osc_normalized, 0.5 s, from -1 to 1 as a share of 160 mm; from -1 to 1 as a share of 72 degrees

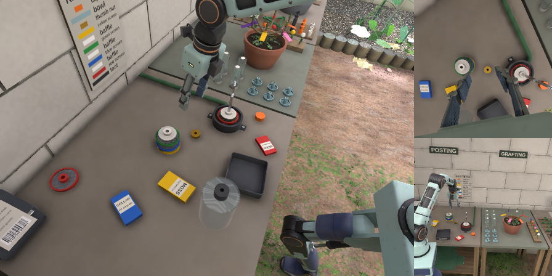R 633 -214 182, 17 -6 -98, -34 -94 0, 65. Base. Camera 468 301 666, 13 -62 -78, -95 -30 8

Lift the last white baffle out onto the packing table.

[-0.497, -0.522, 0.320, -0.082, -0.173, -0.135, 0.39, 0.000, 0.000, 0.000]
